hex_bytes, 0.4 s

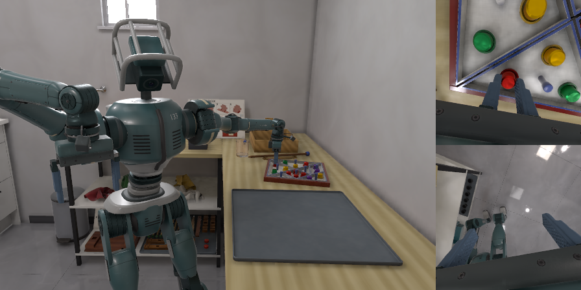R -290 291 662, 0 100 0, -82 0 -57, 110. L 328 540 1655, 0 100 0, -20 0 -98, 24. Base. Camera 583, 0 26 96, 100 -1 0

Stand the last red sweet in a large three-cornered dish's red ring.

800800800800800800000800802810800800800A4D800800800
